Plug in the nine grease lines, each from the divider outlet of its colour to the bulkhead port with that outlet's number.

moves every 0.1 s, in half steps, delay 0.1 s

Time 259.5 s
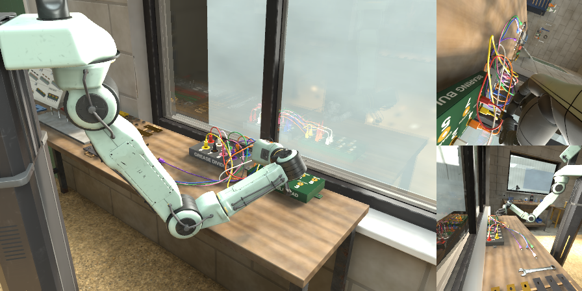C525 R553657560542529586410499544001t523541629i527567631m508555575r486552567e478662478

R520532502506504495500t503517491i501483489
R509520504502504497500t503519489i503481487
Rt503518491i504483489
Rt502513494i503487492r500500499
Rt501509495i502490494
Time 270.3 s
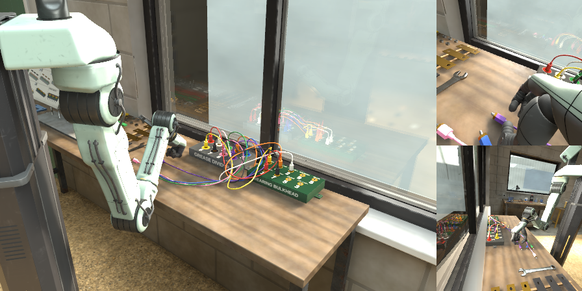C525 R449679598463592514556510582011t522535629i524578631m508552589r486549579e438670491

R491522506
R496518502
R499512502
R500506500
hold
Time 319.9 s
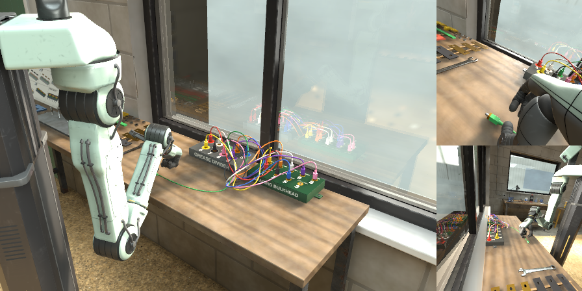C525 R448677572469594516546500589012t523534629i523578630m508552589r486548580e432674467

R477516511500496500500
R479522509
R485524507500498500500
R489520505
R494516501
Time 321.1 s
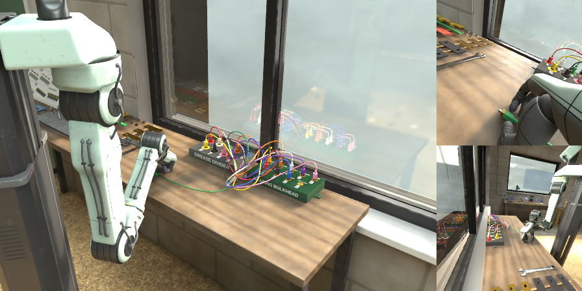C525 R443685574469594515544500590012t523535629i523578630m508552589r486548580e431674464

Rt500504500i501495500
Ri500495500
Ri500495500
Rt499502500i500495500
Rt500499499i500499499
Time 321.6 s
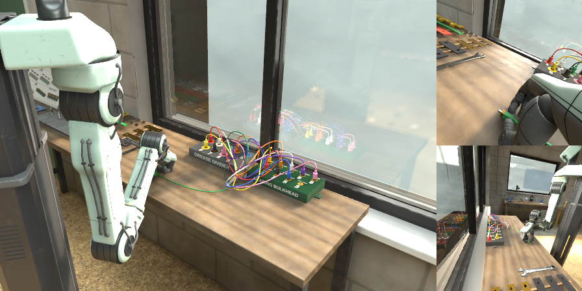C525 R443685574469594515544500590003t523539629i524570631m508552589r486548580e431674464

Rt500501498i500498498m500500498r500500498
Rm500500496r500500496
Rt500504499i500496499
R500498500m500500496r500500496
R500494500m500500496r500501497
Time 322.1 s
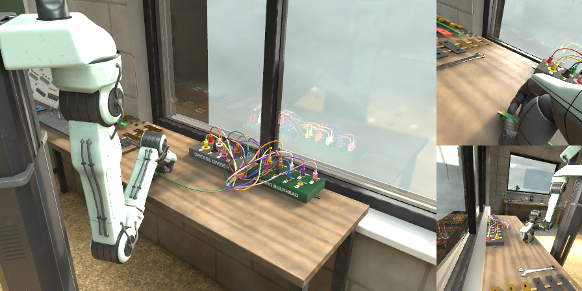C525 R443685574469594515544500590002t522539628i525569629m508553587r486548577e431674464

R500488500t501504499i501497499
R500482500t501505498i501496498m500500498r500501498
R500476500i501495498m500500498r500501498
R500474500t501506498i501494498m500500497r500501497
R500482500t501504499i501496499m500500496r500501497
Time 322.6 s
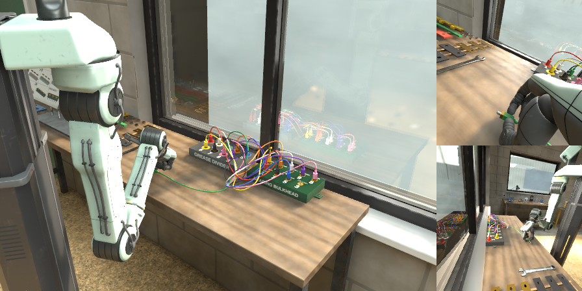C525 R443681574469594515544500590001t522540628i525568630m508553582r486550573e432674466

Ri500497498m500501497
Rm500501499
R500500500t500503499
hold
R502496501t501504498i501495498r500500501
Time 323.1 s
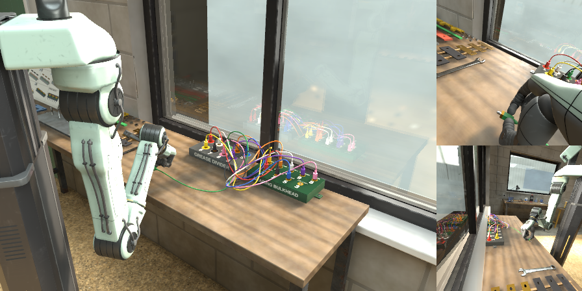C525 R443679574469594515544500590001t523541629i524568631m508554578r486551570e432674467

R507482507497496490500t501507497i501493496
R513466512494492478500t502509496i502491495m500500499r500500499
R531454505490484470500t501509496
R552448493489478467500t501510496i502490495m500500498r500501498
R574444477490470463500t501512495i502488494
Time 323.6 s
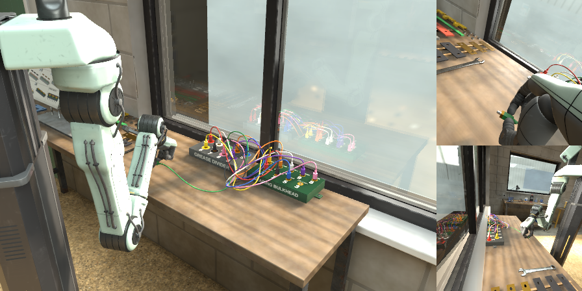C525 R447672575482598509538498593001t523541629i525568631m508554578r486551569e435673477

R589446466489462460500t501513494i502487493r500501499
R595452458492460460500
R597456455495460462500t502514493i503486491
R598462453499460464500m500500501r500499501
R601466452501460464500t502515493i503485491
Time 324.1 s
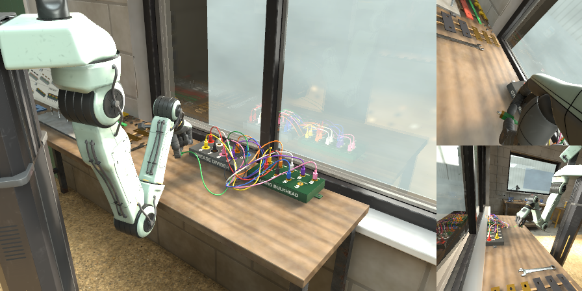C525 R469660567513599502508497600000t522541629i524568631m508554576r486552568e443671488

R599468456504462464500t502515492i503485490
R595470458506464467500t502516492i502484490m500500501
R594474459508464469500i502483489
R594478462511466468500
R595480465515466469500t502517491i502482488
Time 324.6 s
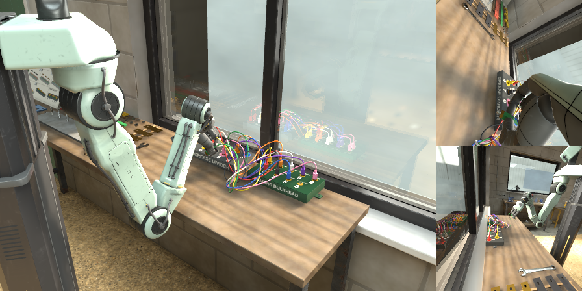C525 R500649554543588519467496594000t523541629i526568631m508554578r486551569e455669485

R596482466517466470500
R601484467518466471500t503519490m500500499r500500499
R608486467524466470500i503481487
R611492469527466470500
R610500474527468473500
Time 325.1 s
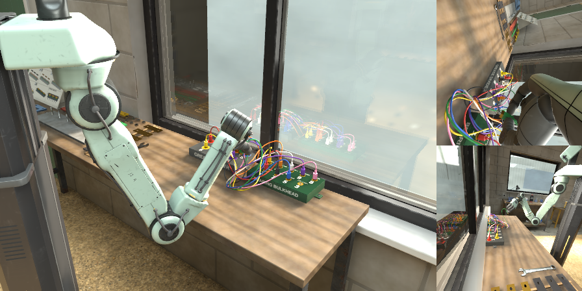C525 R525644547553571546439495579000t523541629i526568631m508554578r486551569e466667477

R602506478525472476500
R592516485524478478500
R583524491521482481500t503520489m500500499r500501499
R580530496520484482500
R577540499517488483500
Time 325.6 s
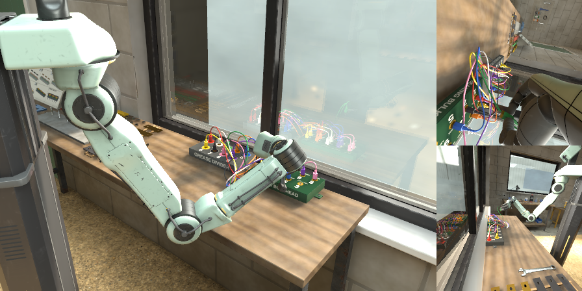C525 R553645542550543575419493558000t523541629i525567631m508554577r486551568e480662472

R572554503513492485500
R557556507509498487500
R542554511505502489500
R526546512501502491500
R514532508499502494500
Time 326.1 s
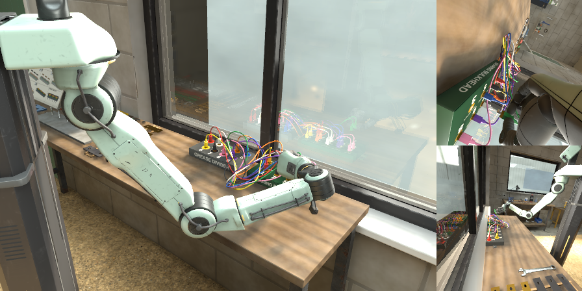C525 R573658543548524585413498550000t523542629i525568631m508554576r486552567e489656471

R506518505500504497500
hold
hold
hold
hold
